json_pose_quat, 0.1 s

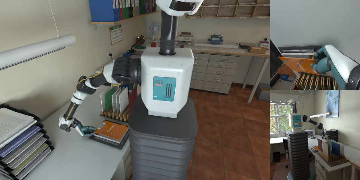R -111 -483 57, -48 86 -20, 18 -13 -98, 9, tips 16 35 124, 22 59 126, 3 58 125, -13 58 122, -26 58 108. Base. Camera 588 18 864, -83 -21 -51, -23 97 -4
{"arm": {"position": [-0.111, -0.483, 0.057], "rotation": [0.618, -0.741, -0.228, 0.132], "gripper": 0.009, "thumb": [0.016, 0.035, 0.124], "index": [0.022, 0.059, 0.126], "middle": [0.003, 0.058, 0.125], "ring": [-0.013, 0.058, 0.122], "little": [-0.026, 0.058, 0.108]}, "base": [0.000, 0.000, 0.000]}

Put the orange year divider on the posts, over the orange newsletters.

{"arm": {"position": [-0.111, -0.502, 0.064], "rotation": [0.609, -0.743, -0.246, 0.130], "gripper": 0.015, "thumb": [0.015, 0.033, 0.124], "index": [0.021, 0.062, 0.126], "middle": [0.004, 0.063, 0.125], "ring": [-0.012, 0.063, 0.122], "little": [-0.027, 0.062, 0.108]}}
